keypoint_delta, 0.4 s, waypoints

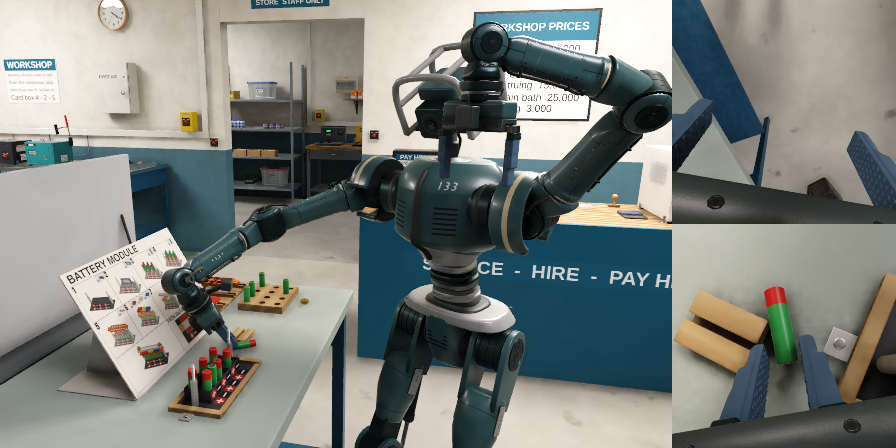R -260 581 1163, 52 83 21, 39 0 -92, 26. L 235 116 845, 0 100 0, 68 0 -73, 110. Base. Camera 610, 0 23 97, 100 -1 0

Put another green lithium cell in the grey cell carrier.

R500508500510499476490499524 L500500500 B500500500
